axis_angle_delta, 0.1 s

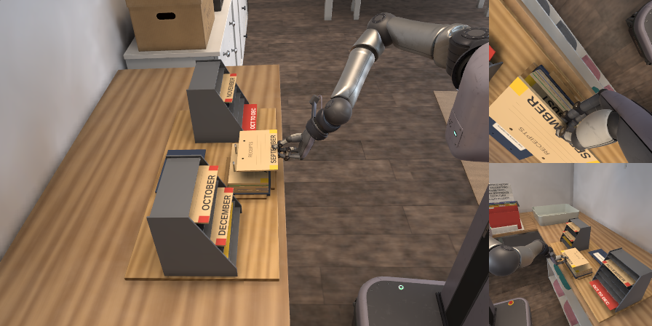R 512 -140 862, 98 10 -16, -16 2 -99, 0, tips 13 33 104, 20 43 105, 5 44 105, -9 32 49. Base. Camera 433 758 1561, 15 -76 -64, -99 -14 -6

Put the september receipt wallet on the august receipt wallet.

position: 2.3 0.2 -0.3; rotation: 0.94 0.33 0.10 0.2; thumb: 0.3 2.3 -1.1; index: -0.3 -1.1 -0.5; middle: -0.1 -0.7 -0.3; ring: 0.0 0.0 0.0
base: 0.0 0.0 0.0
